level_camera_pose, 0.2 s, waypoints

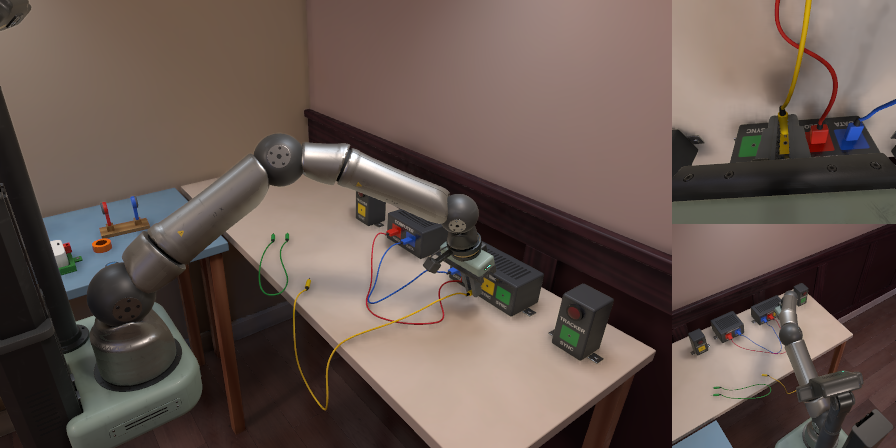R 300 645 915, 29 94 19, -56 0 83, 9. Camera 698, 0 46 89, 100 1 0
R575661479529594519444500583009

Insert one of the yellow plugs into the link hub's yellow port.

R575661479529594519444500583000
